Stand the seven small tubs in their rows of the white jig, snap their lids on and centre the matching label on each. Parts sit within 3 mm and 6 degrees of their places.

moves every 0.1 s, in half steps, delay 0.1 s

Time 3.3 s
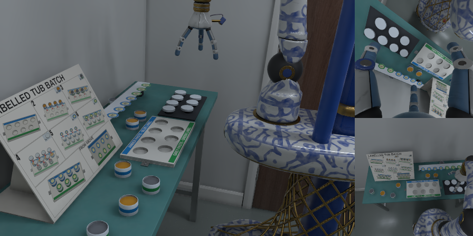C524 R523578584500600500481500402142t500418647i571541647m429541647e586491538

hold
R496504499t500506500i495497500m505497500
R487510498500498500500t500512500i490494500m510494500
R479516498500496500500t500511500i490494500m510494500
R475522495500496502500t500509499i491495499m509495499
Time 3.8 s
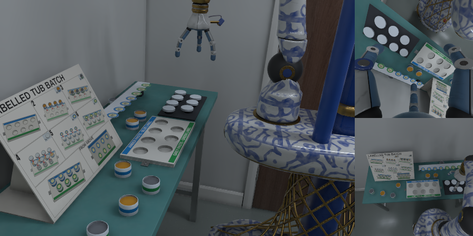C524 R521579584500600500483500402130t500427647i563536647m437536647e585491538

R470526494498494502500t500506500i491495500m509495500
R466530492498494502500t500505500i490495500m510495500
R462532493500496502500t500506500i490494500m510494500
R462532493500494502500t500507500i490494500m510494500
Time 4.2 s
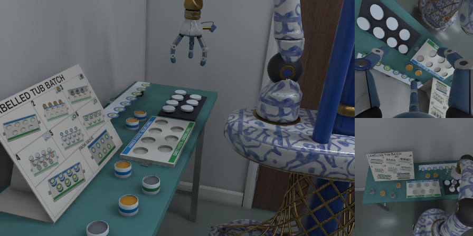C524 R514586582499600499486499401107t500436647i552530647m448530647e578492539

R460532492500494502500t500508500i490494500m510494500
R460532494500494502500t500508500i490494500m510494500
R462532493498494502500t500508500i490494500m510494500
R462534493498494502500t500508500i490494500m510494500
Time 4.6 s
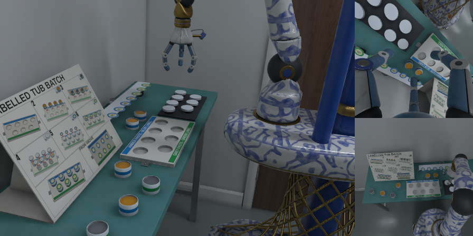C524 R505593580499600499491499400082t500445647i540523647m460523647e568495540

R462532493499494504500t500508500i495497500m505497500
R462532493501494504500t500511500i495497500m505497500
R462532493500494502500t500512500
R460534492500494502500t500503499i494496498m506496498
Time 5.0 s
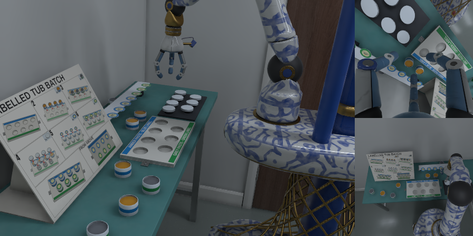C524 R496601579497600498496498400062t500457647i532518647m468518647e560498541

R462534493498494502500t500513496i481489493m519489493
R462532493498494502500t500501500i499500500m501500500
R460532494501494504500t500510499i493496498m507496498
R460532492501494504500t500498502i510506503m490506503
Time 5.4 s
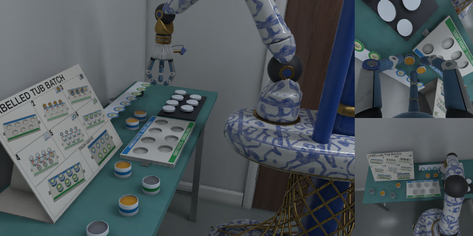C524 R488608577497600498501498400042t500466645i523513644m477513644e550502542

R462532491498494502500
R462532493498494502500
R462532493500494502500
R464530493500494502500
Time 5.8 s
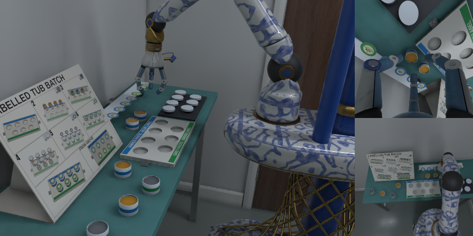C524 R479616576496600497505497400053t500465647i530517646m470517646e543508544

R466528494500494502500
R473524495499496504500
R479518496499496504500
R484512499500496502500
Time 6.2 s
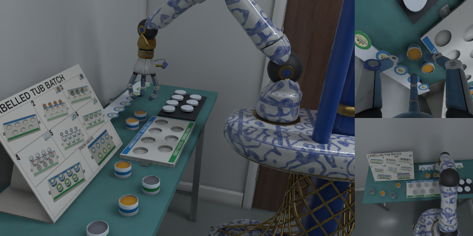C524 R472622574494600496509497400054t500465647i530518646m470518646e536513545

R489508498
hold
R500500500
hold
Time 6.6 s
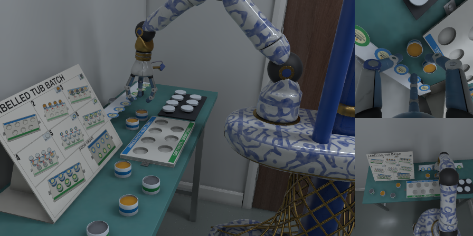C524 R470623574494600496511497401054t500465647i530518646m470518646e534515545

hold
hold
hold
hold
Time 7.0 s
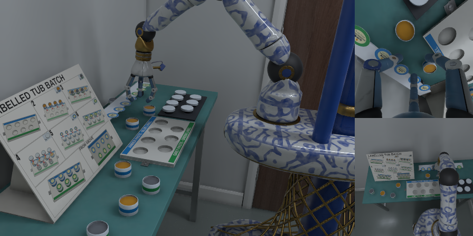C524 R470623574494600496511497401054t500465647i530518646m470518646e534515545

R503500504t500499500
R511500516502506498500t500497500i503502500m497502500
R523498532501512496500t500497500e500500500
R532498547503514495500
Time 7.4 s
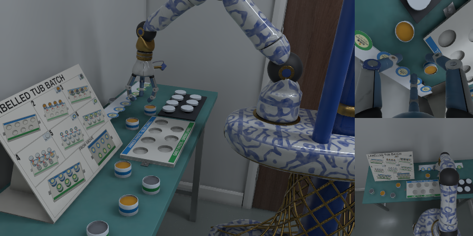C524 R472623576495600497508498400057t500463647i532518646m468518646e534515546

R535500554503516493500
R530500549503516493500
R523500536503514495500
R514500518
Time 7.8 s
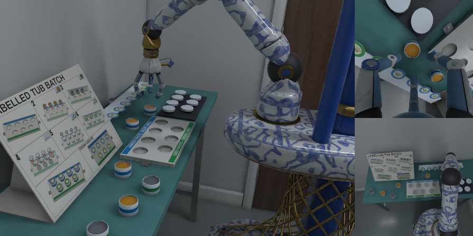C524 R479623587499600500496499400061t500462647i533519646m467519646e535515548

hold
hold
hold
R498526498
R498552498
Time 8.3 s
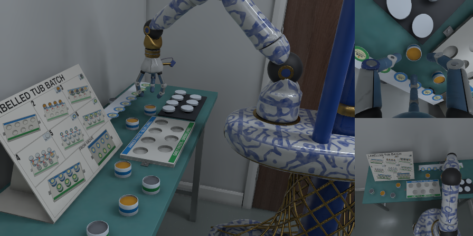C524 R480623589500600500494500400061t500462647i533519646m467519646e535515548

R498558498
R500554498
R500542500500502500500
R500528500t500503500i498499500m502499500
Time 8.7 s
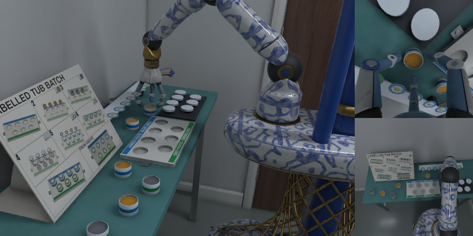C524 R479635588500600500494500400061t500462647i533519646m467519646e530520551

R500514500t500505500i496498500m504498500
R500504500t500505500
Rt500505500i496498500m504498500
Rt500505500i496498500m504497500
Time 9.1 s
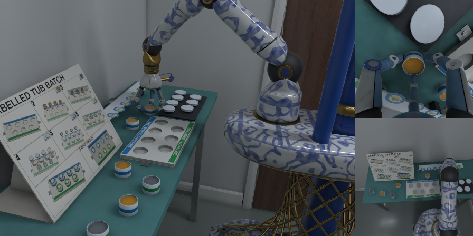C524 R479639588500600500493500400054t500466647i530518646m470518646e529522551

Ri496497500m504497500
Rt500503499m503498499
R500496500t500509497i489493496m511494496
R502472498t500515494i482490492m518490492
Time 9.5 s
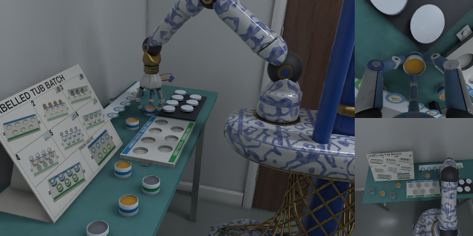C524 R479639588500600500493500400045t500470647i527516647m473515646e529522551

R504446491m517490493
R519442462t500512496i484491494m515491494e532456463
R534454432
R542474414
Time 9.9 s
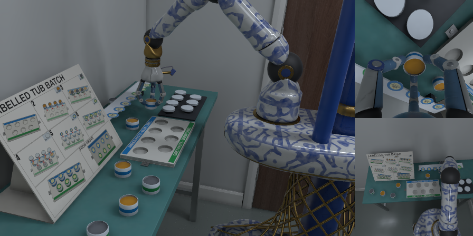C524 R481630584500600500493500400042t500472646i526515646m474515646e534516547

R545492410i485492494m515492494
R538500423t500511496i486492494m514493495
R526500446t500510497i487493495m513493496
R513500471
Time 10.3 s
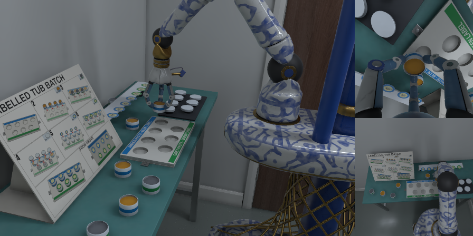C524 R490627566499600500493500400042t500472646i526515646m474515646e542507538

R504500491t500509497
Ri489493496m512494496
Rt500508497i490494496m511495496
R500504500t500507498i491495497m509495497
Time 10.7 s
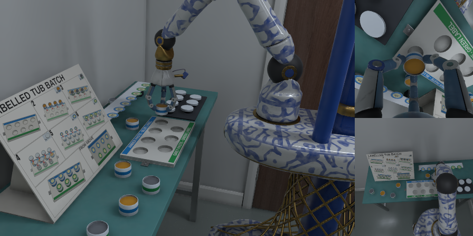C524 R492627563500600500493500400042t500472646i526515646m474515646e544506536

R502520498t500506498
R503536495i491495497
R503542495m508496497
R502538498i492496497
